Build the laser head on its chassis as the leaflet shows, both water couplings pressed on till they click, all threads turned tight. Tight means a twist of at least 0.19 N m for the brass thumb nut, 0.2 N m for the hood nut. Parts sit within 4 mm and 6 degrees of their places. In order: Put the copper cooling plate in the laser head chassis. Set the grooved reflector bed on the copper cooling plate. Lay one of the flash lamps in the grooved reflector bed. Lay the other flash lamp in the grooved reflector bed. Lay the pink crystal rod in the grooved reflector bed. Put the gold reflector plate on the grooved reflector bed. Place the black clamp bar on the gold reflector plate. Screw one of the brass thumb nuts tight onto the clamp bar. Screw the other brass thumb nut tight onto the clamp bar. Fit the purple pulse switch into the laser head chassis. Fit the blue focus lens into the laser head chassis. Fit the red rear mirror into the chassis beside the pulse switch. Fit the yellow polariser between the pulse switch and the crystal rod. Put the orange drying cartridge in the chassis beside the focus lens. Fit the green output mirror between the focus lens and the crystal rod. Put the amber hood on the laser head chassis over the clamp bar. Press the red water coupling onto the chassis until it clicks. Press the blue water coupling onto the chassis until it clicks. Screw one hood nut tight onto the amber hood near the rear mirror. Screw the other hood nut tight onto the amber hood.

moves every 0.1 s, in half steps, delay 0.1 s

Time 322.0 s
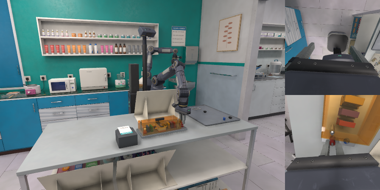C513 R575623530500600499442501582016e578520595 L605540771500600500527500404110e528478785

R499516502
R499518502
R500520503
R500524503
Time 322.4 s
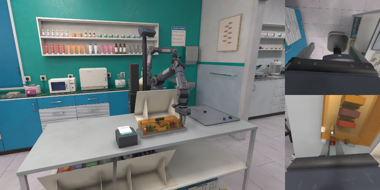C513 R575623530500600499442501582016e578521595 L605541771500600500527500404110e528478785

R500526503
hold
R500520503
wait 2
R500514503
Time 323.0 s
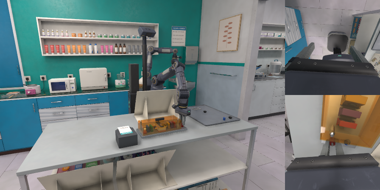C513 R575625530500600499442501582016e578522595 L604541772500600500527500404110e528478785

R500508503
R500502503
R500496503
hold
